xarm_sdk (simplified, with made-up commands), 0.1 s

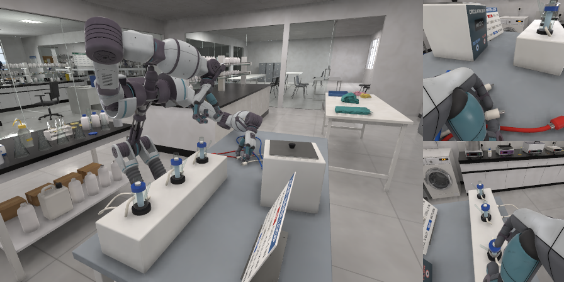R 650 -71 1123, 48 6 -88, -24 -95 -19, 19, tips 25 31 133, 26 86 135, 9 55 92. L 629 184 855, -29 -41 -86, -82 57 0, 14, tips 24 -34 134, 26 -82 135, 9 -54 93. Base. Camera 1250 -766 1360, -62 71 -33, 76 65 -2
right.set_servo_cartesian([650.4, -71.2, 1123.4, -167.6, -26.1, -19.8])
right.set_gripper_position(137)
right.move_thumb(24.7, 30.6, 133.0)
right.move_index(25.7, 85.6, 134.8)
right.move_middle(8.6, 54.6, 92.5)
left.set_servo_cartesian([629.0, 184.4, 855.3, 179.7, -30.3, -124.6])
left.set_gripper_position(102)
left.move_thumb(24.2, -33.6, 133.6)
left.move_index(25.7, -82.2, 134.9)
left.move_middle(8.7, -54.3, 92.9)
base.move(0.0, 0.0, 0.0)

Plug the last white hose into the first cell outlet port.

right.set_servo_cartesian([650.5, -71.1, 1123.5, -167.6, -26.2, -19.8])
right.move_thumb(24.8, 30.5, 133.0)
right.move_index(25.6, 85.5, 134.8)
right.move_middle(8.7, 54.9, 92.2)
left.set_servo_cartesian([629.3, 183.7, 854.3, 179.9, -30.4, -124.7])
left.set_gripper_position(99)
left.move_thumb(23.1, -34.6, 133.9)
left.move_index(25.7, -81.1, 134.9)
left.move_middle(8.7, -54.1, 92.3)
base.move(0.0, -0.1, 0.0)
